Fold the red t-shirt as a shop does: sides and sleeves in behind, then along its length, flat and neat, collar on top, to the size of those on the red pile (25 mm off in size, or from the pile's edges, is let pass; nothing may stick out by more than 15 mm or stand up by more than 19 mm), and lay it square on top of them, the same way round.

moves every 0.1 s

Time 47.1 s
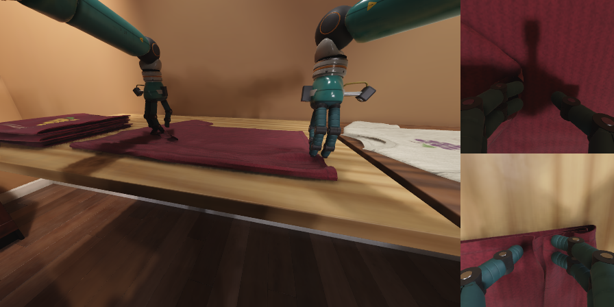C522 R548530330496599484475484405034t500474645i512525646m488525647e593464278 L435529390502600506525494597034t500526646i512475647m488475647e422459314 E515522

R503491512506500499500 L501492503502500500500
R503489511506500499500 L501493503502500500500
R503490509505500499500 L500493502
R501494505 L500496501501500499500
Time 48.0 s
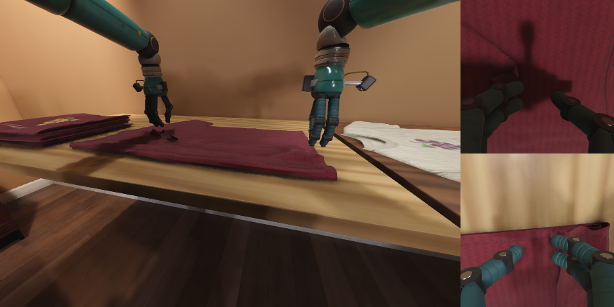C522 R549525335498600493475493404034t500474645i512525646m488525647e593461278 L436525391503600509525491596034t500526646i512475647m488475647e421457314 E515522

L500500498
L499500498 B502501500
L499500496 B504501499
L499500495 B505502499
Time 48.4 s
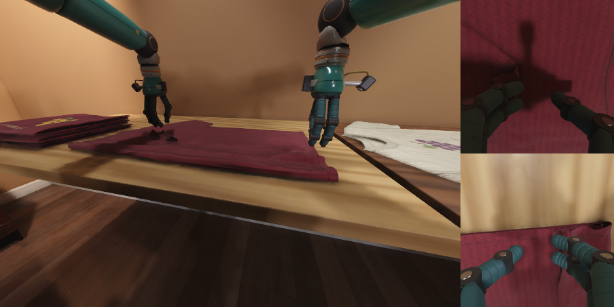C522 R549525335498600493475493404034t500474645i512525646m488525647e593461278 L435525390503600509525491596034t500526646i512475647m488475647e419456313 E515522

L500501495 B505502499
L499500494500499500500 B506502499
L499499492 B507502499
L499499491 B508502499
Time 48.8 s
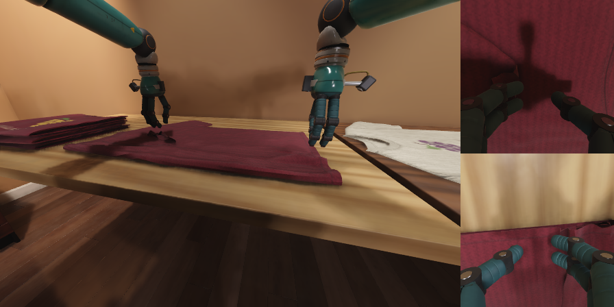C522 R549525335498600493475493404034t500474645i512525646m488525647e593461277 L435525387502600509525491596034t500526646i512475647m488475647e415454311 E515522

L499500491 B509503499
L498500490 B510503498
L498500489 B510504498
L498500488e489491494 B511504498
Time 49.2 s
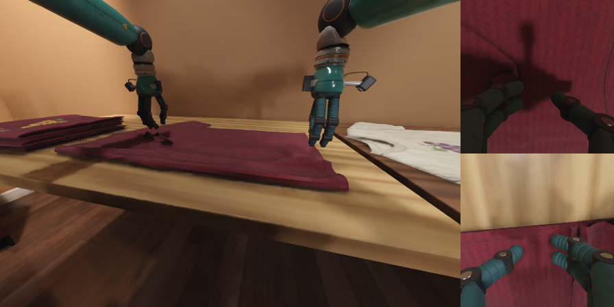C522 R549525335498600493475493404034t500474645i512525646m488525647e593461277 L434525382502600509525491597034t500526646i512475647m488475647e410451308 E515522

L498500487500499500500 B512504498
L499500486 B512504498
L499500486 B513504498
R500500500 L497500485 B514504498
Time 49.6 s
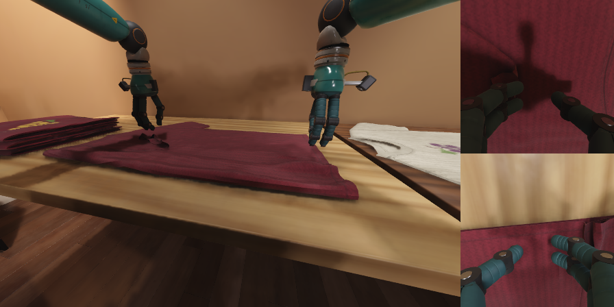C522 R549525335498600493475493404034t500474645i512525646m488525647e593461277 L434525376502600509524491597034t500526646i512475647m488475647e404448305 E515522

L498500484 B514504498
L498500484 B514505498
L498499483500499500500 B515505498
L497500483 B515505498
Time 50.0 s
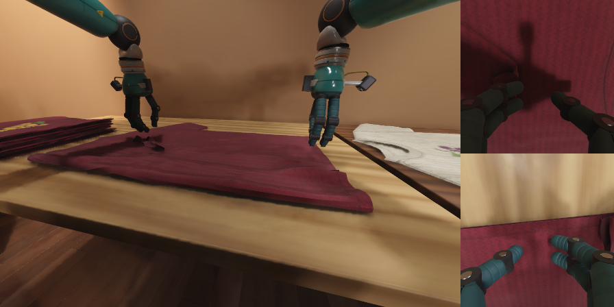C522 R549525335498600493475493404034t500474645i512525646m488525647e593461277 L433525369502600509523491597034t500526646i512475647m488475647e399446300 E515522

L498500483 B516505497
L498500483 B516505497
L498500483 B516505497
L498500482500499500500 B516505498
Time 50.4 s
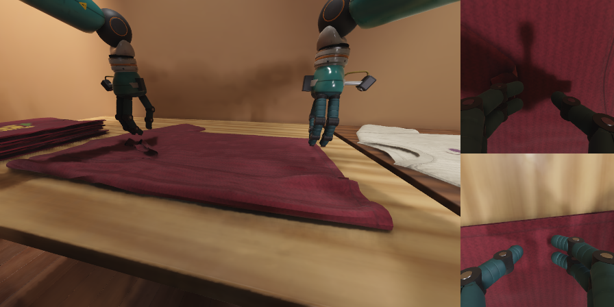C522 R549525335498600493475493404034t500474645i512525646m488525647e593461277 L432525361502600509523491597034t500526646i512475647m488475647e393444296 E515522

L498499482 B516506498
L498500482 B516506497
L497500482 B516505497
L498500482499499500500e492494490 B516505498
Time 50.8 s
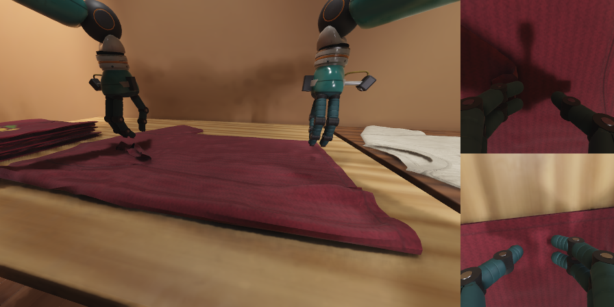C522 R549525335498600493475493404034t500474645i512525646m488525647e593461277 L431525353502600509522491597034t500526646i512475647m488475647e388444291 E515522

L499500483e493495491 B516505498
L498500483 B516505497
L497501482 B516505497
L498499483500499500500 B515505498
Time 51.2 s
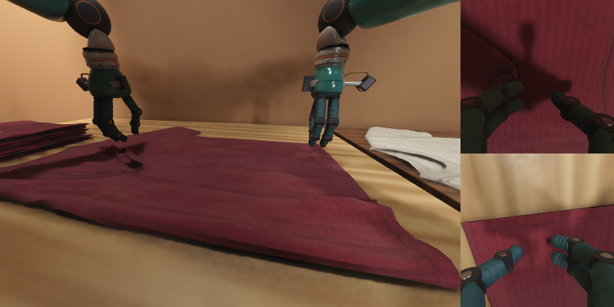C522 R549525335498600493475493404034t500474645i512525646m488525647e593461277 L430525345502600508521491597034t500526646i512475647m488475647e384442286 E515522

L499499484 B515505498
L499500484 B514505498
L499500485 B514505498
L498500485 B513504498
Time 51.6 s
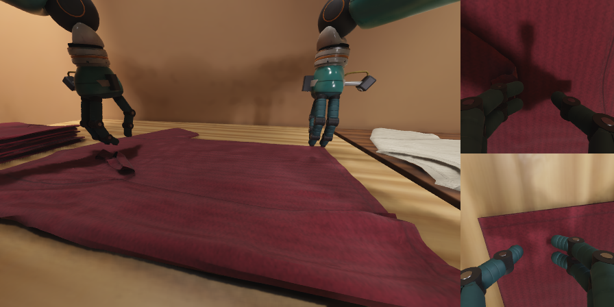C522 R549525335498600493475493404034t500474645i512525646m488525647e593461277 L430525338502600509520491597034t500526646i512475647m488475647e380443282 E515522

L499500486 B513504498
L499500487 B512504498
L498500488500499500500 B511504498
L498500488 B511503498
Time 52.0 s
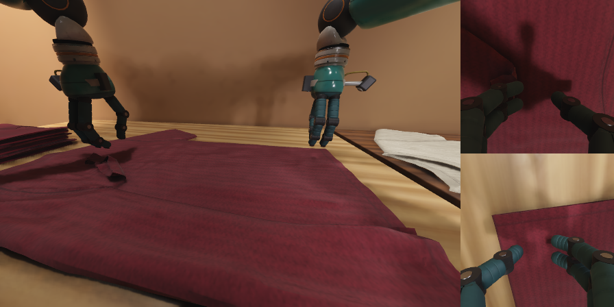C522 R549525335498600493475493404034t500474645i512525646m488525647e593461277 L429525333502600509520491598034t500526646i512475647m488475647e378443278 E515522

L499500488 B510503498
L500500490 B509503498
L500500491 B508503499
L499500492 B507502499
